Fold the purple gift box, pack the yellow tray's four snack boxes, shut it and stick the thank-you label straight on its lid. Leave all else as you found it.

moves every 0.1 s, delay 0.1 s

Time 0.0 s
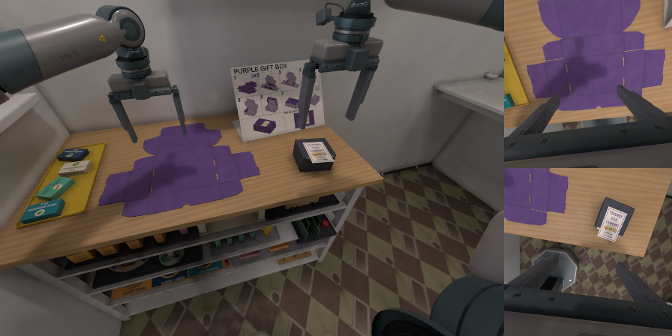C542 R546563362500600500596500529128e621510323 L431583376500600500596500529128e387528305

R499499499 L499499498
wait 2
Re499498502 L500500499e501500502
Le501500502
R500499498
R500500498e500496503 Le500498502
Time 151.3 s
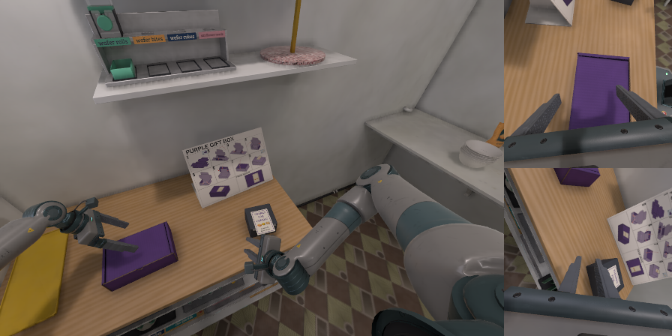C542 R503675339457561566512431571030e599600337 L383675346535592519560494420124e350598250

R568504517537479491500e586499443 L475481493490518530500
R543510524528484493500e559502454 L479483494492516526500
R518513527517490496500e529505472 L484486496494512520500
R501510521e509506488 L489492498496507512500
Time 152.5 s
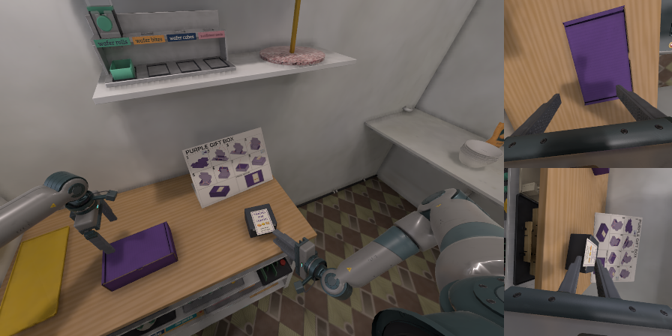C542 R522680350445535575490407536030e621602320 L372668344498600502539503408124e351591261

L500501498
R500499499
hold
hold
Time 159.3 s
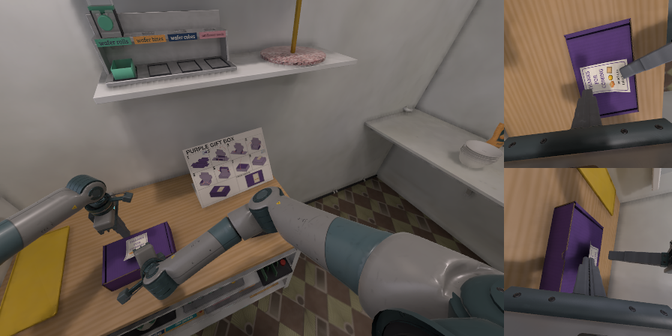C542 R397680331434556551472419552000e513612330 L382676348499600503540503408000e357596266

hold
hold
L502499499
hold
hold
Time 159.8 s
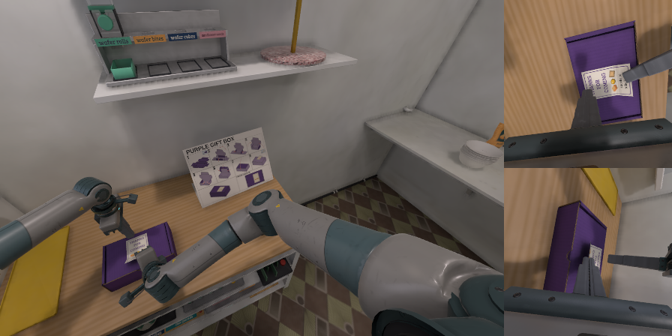C542 R397682331435556551472419552000e513613329 L383678349499600503540503408000e358597267

hold
hold
R502498499 L502498499
hold
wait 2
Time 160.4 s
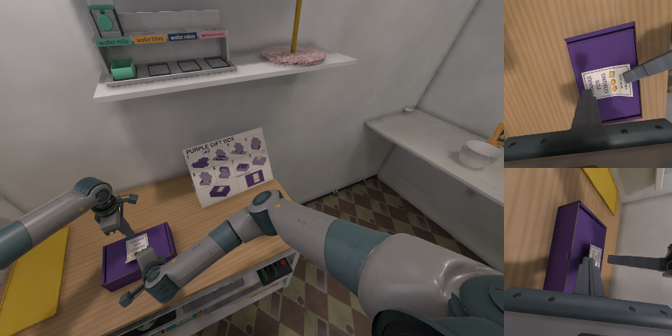C542 R398681330434556551472419552000e514613329 L384678349499600503540503408000e358597267

L505507500
L507516501500500501500
L508522501
L505520500
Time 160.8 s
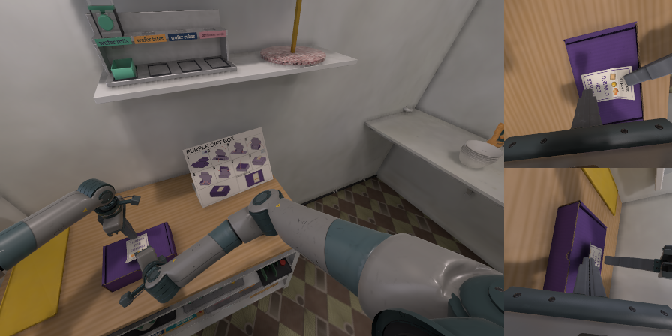C542 R398681331434556551472419552000e514613329 L385682349499600503540503408000e360599268

L503515499
L502510499
L502506500
hold
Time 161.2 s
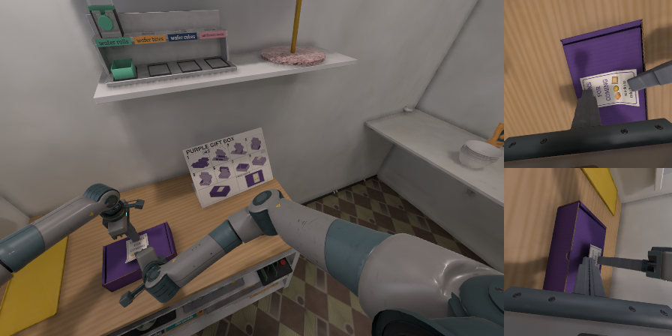C542 R397681331434555551472419552000e513613330 L385686350499600503540503408000e361601268

hold
hold
R501499499500500500516
hold
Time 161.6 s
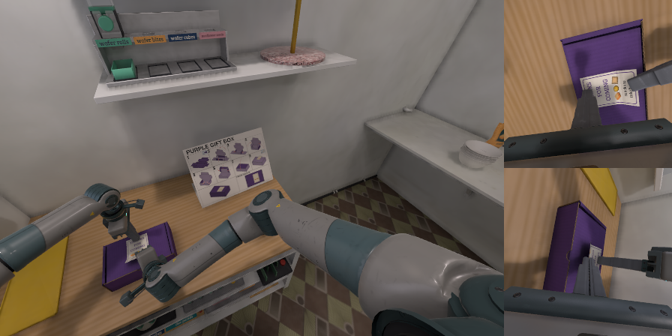C542 R397681331434555551473419552002e513613330 L385686350498600503539503408000e361601269

hold
hold
R502499498
R505500494 L502507499
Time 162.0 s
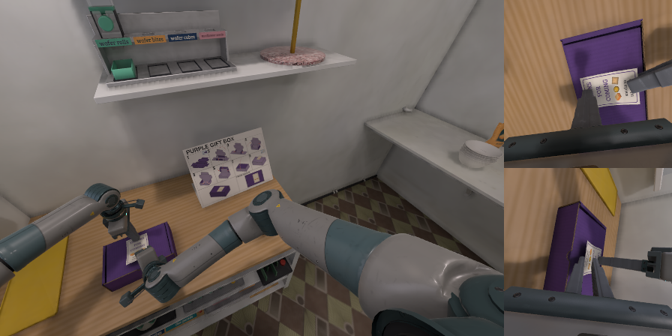C542 R397681331434555551472419552016e513613330 L385686350498600503540503408000e361601269

R511499487
R518498481
R528495485e518503507
R540492497e529497515
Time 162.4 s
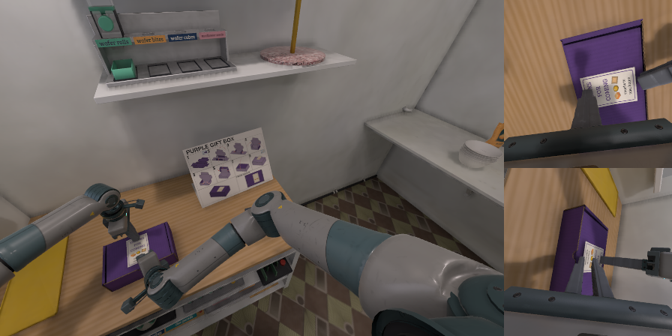C542 R402681326434555551472419552016e517615330 L385686350498600503540503408000e361601269

R547489512e539491523 L502501499
R548488525e545486526 L502490499
R546488533e546483526 L506485493
R544487537e546480525 L512484480
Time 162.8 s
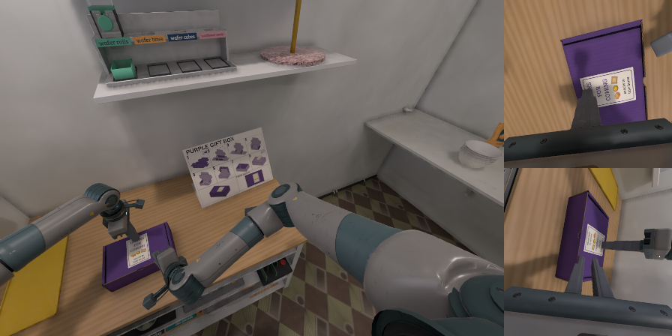C542 R418678331434555551472419552016e531611337 L386684349498600503540503408000e360600267

R539488535e542481521 L514495474
R532490529e535483516 L510512479
R522493520e523487511 L505519491
R512496512e512493506 L502516498499499500500
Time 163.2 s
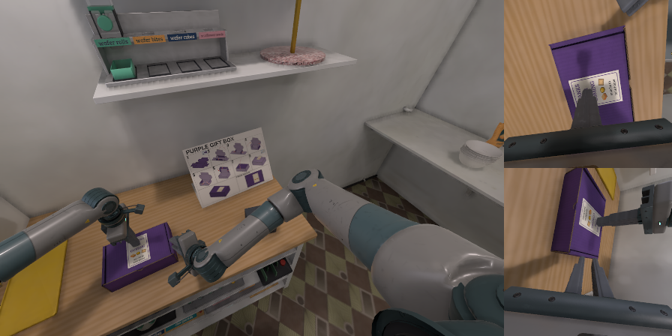C542 R429674342434555551472419552016e543605344 L389686343498600503540503408000e358602264

L501508500
hold
L501501500
L501490500
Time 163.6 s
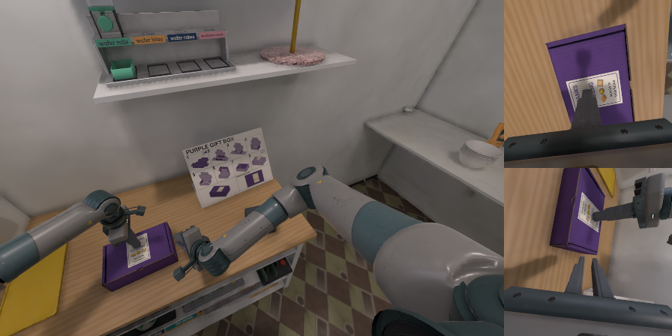C542 R430674344434555551472419552016e544604345 L388686343498600502540503408000e358602264

L505484493
L512484480
L515496474
L511513479
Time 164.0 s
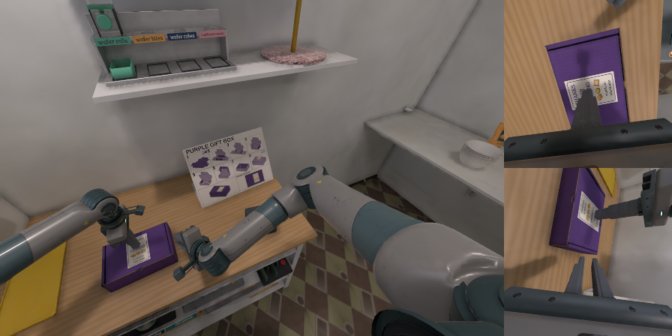C542 R430674343434555551472419552016e545604344 L391683338498600502540503409000e356601260

L506519490
L502516497
hold
hold
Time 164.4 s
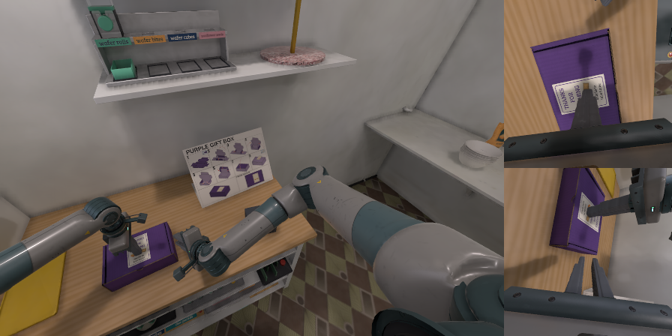C542 R430674344434555551472419552016e544604345 L392686336498600503540503409000e356603260

L501501500
L501490500
L505484493
L512484480
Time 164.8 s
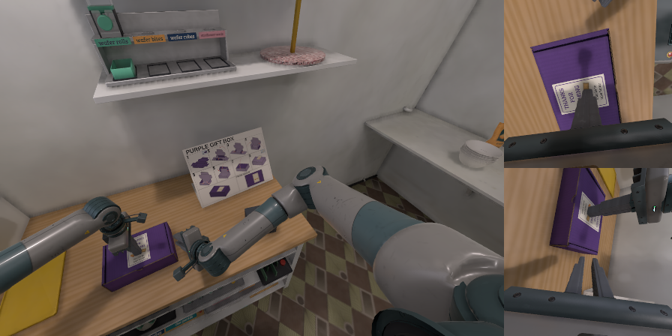C542 R430674343434555551472419552016e545604344 L393684335498600502540503409000e356602259

L514495474
L511512479
L505519490
L502516497
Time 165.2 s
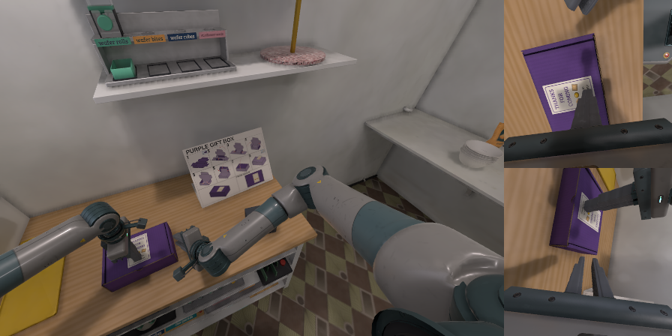C542 R430674344434555551472419552016e545604345 L396686329498600502540503409000e355604256

L501508500
hold
L501500500
L501488500
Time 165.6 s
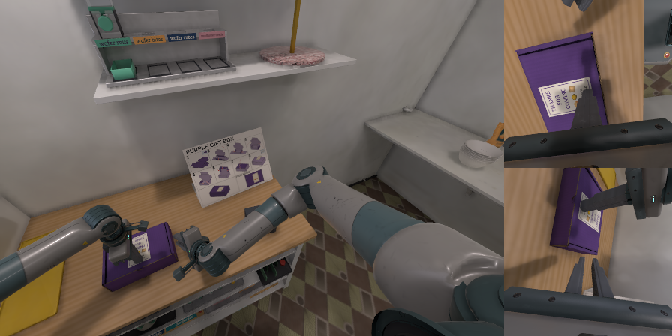C542 R430674344434555551472419552016e544604345 L396687329498600502540503408000e355604256

L501482500
L501482500
hold
hold
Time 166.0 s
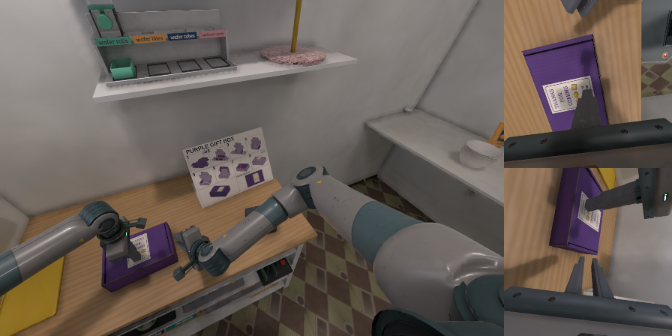C542 R430674343434555551472419552016e545604344 L396682329498600502540503408000e354602255

hold
L501499500
hold
hold
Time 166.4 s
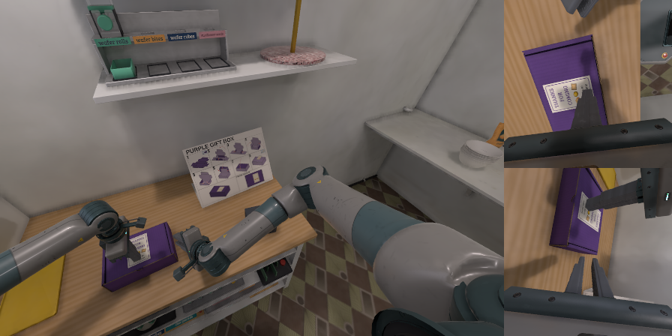C542 R430674343434555551472419552016e545604344 L396682329498600502540503408000e354602255

R503497499500500500540 L498490497500500500540
R504495499500500500540 L493480495500500500540
R505491499500500500533 L483468491500500500540
R506489499 L474462487500500500530e481474484
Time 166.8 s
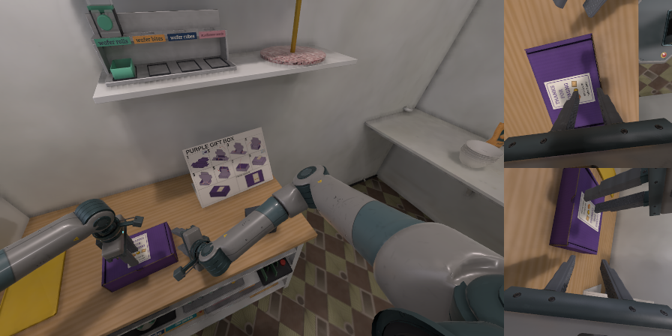C542 R431673343434556551472419552061e545604345 L394677328498600502540503408053e352599253

R507487499 L463464483
R508486499 L456471479
R508486499 L451477478
R508486499 L450480478
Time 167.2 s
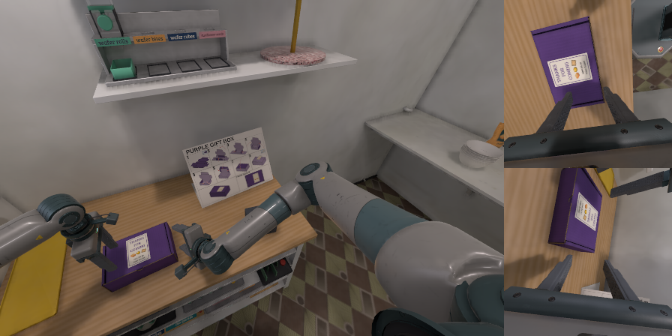C542 R433668343434555551472419552070e548601346 L379667322498600502540503408070e344590244

R507488499 L457483482
R506491499 L467487485
R504494499 L481492491
hold
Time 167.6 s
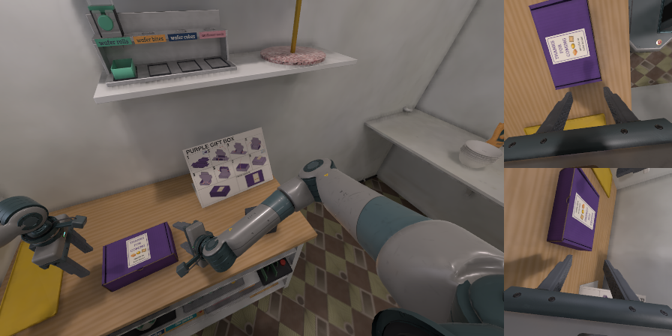C542 R435665343434556551472419552070e549600347 L367662317499600502540503409070e341584235

hold
hold
hold
hold
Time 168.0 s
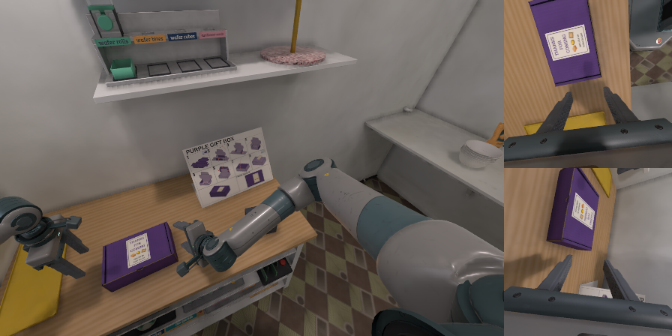C542 R435665343434556551472419552070e549600347 L366662316499600502540502409070e340584235

hold
hold
hold
hold
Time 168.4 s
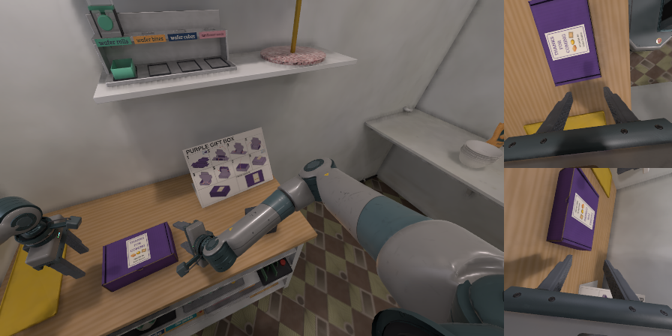C542 R435665343434555551472419552070e549600347 L366662316499600502540502409070e340584235

done
